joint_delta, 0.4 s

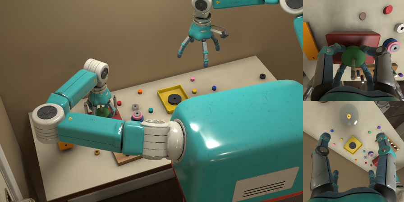R joints 143 24 -119 80 -27 71 146, 419 11 306, 0 0 -100, 0 100 0, 126, tips 0 -73 123, 72 0 123, 0 72 123, -72 0 123. L joints 54 80 -54 111 -92 85 3, 416 385 90, 0 -1 -100, 77 -64 0, 53, tips 0 32 122, 33 0 122, 0 -34 123, -34 0 122. Torso joints 408. Base. Camera -665 475 1230, 68 -18 -71, -26 -97 0

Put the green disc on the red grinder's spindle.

L494497497498494493499504t500502500i502500500m500498500r498500500 B500500500
